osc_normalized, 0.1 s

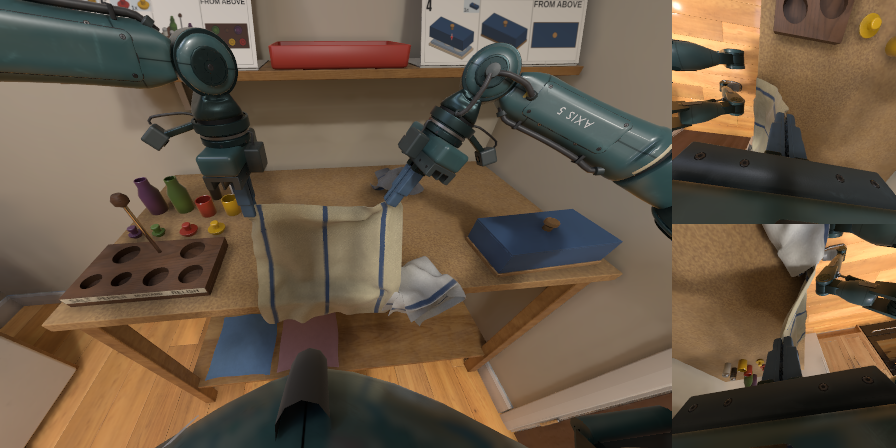R 438 -145 243, -3 47 -88, -100 -6 0, 2. L 440 112 237, 0 0 -100, 100 -8 0, 2. Base. Head -6 41. Camera 113 -8 476, 75 -7 -66, -10 -100 0

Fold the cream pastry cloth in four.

[0.037, 0.002, -0.029, 0.000, 0.000, 0.000, 1.00, 0.036, 0.002, -0.027, 0.000, 0.000, 0.000, 1.00, 0.000, 0.000, 0.000, 0.000, 0.000]
